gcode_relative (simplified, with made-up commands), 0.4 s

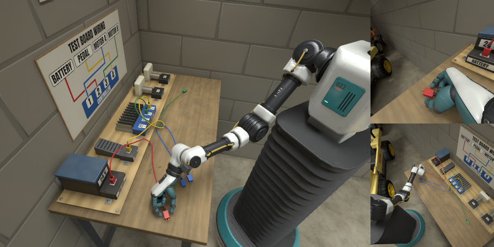R 650 -101 16, 12 63 -77, 98 -19 -1, 16, tips 15 25 124, 15 68 125, 6 43 74, -10 40 66, -21 39 59. Base. Camera 791 203 782, -40 -61 -68, -87 50 6

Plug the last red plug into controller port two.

G91 G1 X0.1 Y0.6 Z-2.3 A0.0 B0.0 C0.0 S12.8
M100 (thumb) 0.1 4.0 0.0
M100 (index) 0.2 -4.4 0.0
